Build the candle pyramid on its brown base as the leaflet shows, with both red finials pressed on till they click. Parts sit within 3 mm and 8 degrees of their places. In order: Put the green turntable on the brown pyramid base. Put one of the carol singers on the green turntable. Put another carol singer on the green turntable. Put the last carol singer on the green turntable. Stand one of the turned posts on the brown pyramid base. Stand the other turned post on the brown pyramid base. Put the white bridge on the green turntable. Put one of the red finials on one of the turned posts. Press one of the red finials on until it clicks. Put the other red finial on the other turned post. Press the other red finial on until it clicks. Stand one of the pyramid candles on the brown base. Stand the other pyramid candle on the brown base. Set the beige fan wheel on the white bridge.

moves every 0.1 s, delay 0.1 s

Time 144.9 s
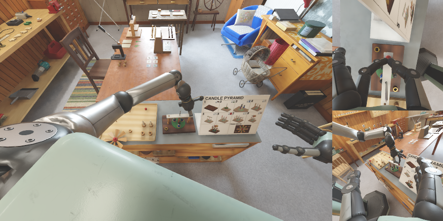C556 R598598293423526559563514576126t500425645i523574647m500574647r477574647e626578177 L539669361533594503505501400000t500508644i523406636m500494646r477406636e448602329 E522556

L486487509500493500500t500503500i500494495m500498500r500494495
L474482519500487500500t500509500i500493494m500490500r500492494e480490507
L465484524500484500500t500513500m500487500e475485510
L462486527500482500500t500514500m500486500
L462492526500481500500
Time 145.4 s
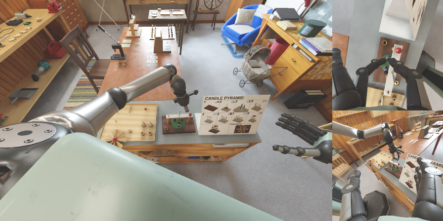C556 R597598292423526559563515576126t500425645i523574647m500574647r477574647e625578176 L528663367531595508522501402009t500514645i523399630m500487646r477398630e440598331 E522556

L461498523500482500500
L459506519500482500500
L458512515500481499500
L456518511500481499500
L455522509500482500500
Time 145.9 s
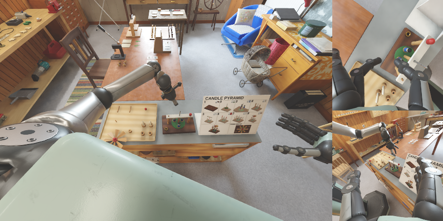C556 R598598292423526559563515576126t500425645i523574647m500574647r477574647e626578176 L507664379527595518554500416028t500524645i523398629m500478646r477397629e425598329 E522556

L455524508500482500500
L456525508500481500500
L456526508500481500500
L455526507501481500500
L456524508501482500500
